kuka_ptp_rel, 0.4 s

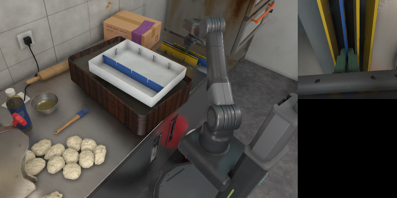R joints 30 62 44 7 66 -47, 664 -387 847, 17 4 -98, -26 97 0, 4. Torso joints 403. Base. Camera -266 757 1766, 53 -48 -69, -61 -79 8

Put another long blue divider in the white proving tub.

PTP_REL {A1 0.00, A2 -3.44, A3 -2.39, A4 -0.29, A5 5.77, A6 0.80}
GRIP(0.0)
